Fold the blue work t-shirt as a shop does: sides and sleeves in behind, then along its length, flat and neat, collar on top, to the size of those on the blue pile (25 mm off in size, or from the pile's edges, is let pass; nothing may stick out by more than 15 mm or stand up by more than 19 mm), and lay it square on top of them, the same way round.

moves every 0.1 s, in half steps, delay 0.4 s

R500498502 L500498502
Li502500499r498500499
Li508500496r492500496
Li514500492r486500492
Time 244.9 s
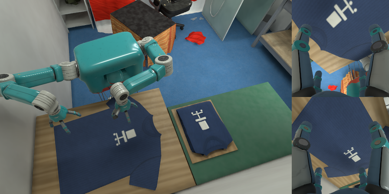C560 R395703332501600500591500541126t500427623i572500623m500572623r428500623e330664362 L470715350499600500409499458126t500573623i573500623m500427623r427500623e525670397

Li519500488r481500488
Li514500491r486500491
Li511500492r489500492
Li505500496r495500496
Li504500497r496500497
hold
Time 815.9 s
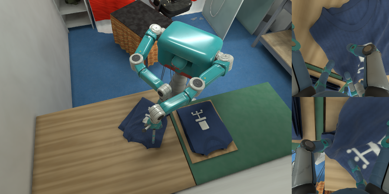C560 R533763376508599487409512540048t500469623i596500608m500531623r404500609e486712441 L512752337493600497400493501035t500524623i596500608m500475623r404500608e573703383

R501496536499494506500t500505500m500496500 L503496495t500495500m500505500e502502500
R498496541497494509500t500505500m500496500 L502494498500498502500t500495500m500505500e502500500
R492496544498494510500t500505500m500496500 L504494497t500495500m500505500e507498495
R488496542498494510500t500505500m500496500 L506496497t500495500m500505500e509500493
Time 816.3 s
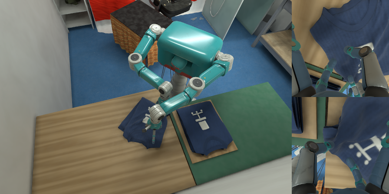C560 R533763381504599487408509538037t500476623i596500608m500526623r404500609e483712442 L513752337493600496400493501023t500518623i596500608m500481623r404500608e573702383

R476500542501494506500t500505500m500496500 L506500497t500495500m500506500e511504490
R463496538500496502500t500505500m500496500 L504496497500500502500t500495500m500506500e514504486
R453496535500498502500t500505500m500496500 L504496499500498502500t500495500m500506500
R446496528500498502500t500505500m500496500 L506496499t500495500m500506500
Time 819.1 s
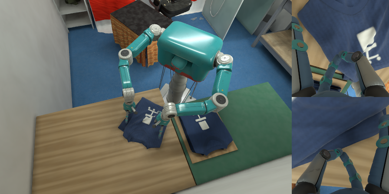C560 R472770373497599486403500522000t500497623i586500616m500507623r414500616e466713454 L523757346478597500403478504000t500505622i590500614m500494623r413500616e604711362

R498500488i504500497 L505498505500502502500
R499500494 L503498506
hold
Ri501500499
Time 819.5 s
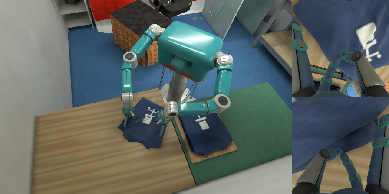C560 R470773367497599486403500522000t500496622i587500616m500507622r414500616e474714447 L524758348476597500403476504000t500505623i590500614m500494623r413500616e608712361

hold
hold
R498500500t500501499i503500498m500497498r499500499
R496502501t500498500i506500495m500500499r495500496
R496506503t500494501m500503501r491500493
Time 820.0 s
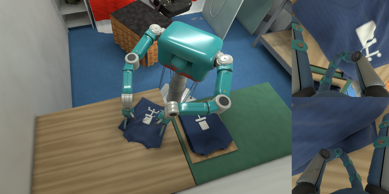C560 R470773365497599485402500522000t500496622i590500614m500507622r414500616e477715445 L525758349476597501403476505000t500505622i590500614m500494623r413500616e609713360

R494508503t500493501i506500495m500504501
R492510503502498500500i506500495
R494508503t500498500i503500497r496500497
R496506503502500500500i502500498
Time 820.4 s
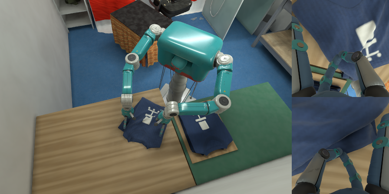C560 R469774365496599485403500522000t500495622i591500613m500507622r412500615e478715445 L525758349476597501403476505000t500505622i590500614m500494623r413500616e609713360

R496504503t500501500r499500499
Rm500499500
Rt500501500
Lm500503498
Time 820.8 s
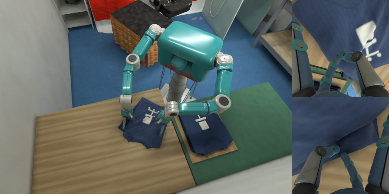C560 R468776365497599486402500521008t500489623i595500610m500510623r405500609e479716445 L525758349476597501403476505000t500505622i590500614m500494623r413500616e609713360

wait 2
R500498502 Lt500498498
R500502502
R500508500
R502510500
R502508500 Lt500498499
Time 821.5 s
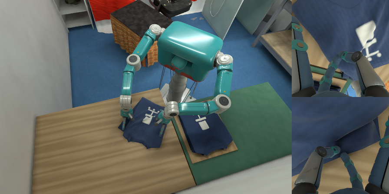C560 R467777366497599487402500522006t500490623i596500609m500510623r404500608e480717444 L525758349476597501403476505000t500505622i590500614m500494623r413500616e609713360

R500506500
hold
Rt500499501
hold
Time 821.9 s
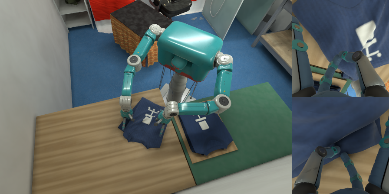C560 R467779365497599487402500522005t500491623i596500609m500510623r404500608e481718444 L525758349476597501403476505000t500505622i590500614m500494623r413500616e609713360

R500502502
hold
Rt500498501m500499500
hold
Rt500498502
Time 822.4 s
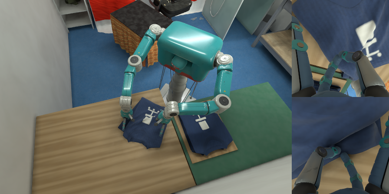C560 R467779365497599487402500522004t500492622i596500609m500510623r404500608e482718443 L525758349476597501403476505000t500505622i590500614m500494623r413500616e609713360

hold
Rt500497502
Lm500504498
hold
L499498504t500498499m500503498r499500499
R500502502 L497498507t500502500i503500497m500499500r496500497
Rt500496501 L494500513500500502500t500505501i506500495m500495501r492500494
L489502520t500506501i506500494m500494501r492500494
L486506526501500504500r494500495
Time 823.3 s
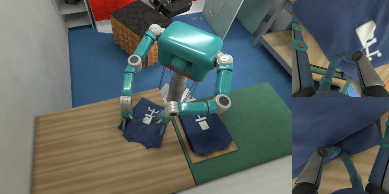C560 R467779365497599487402500522004t500492623i596500609m500509623r404500608e482718443 L525758349476597501403476505000t500505622i590500614m500495622r413500616e609713360

L481508533501500506500t500501500i503500497m500498500
L479510536501498506500i502500498
R500504502 L475512536501500506500i502500498r499500499
L475514534501500506500i502500498
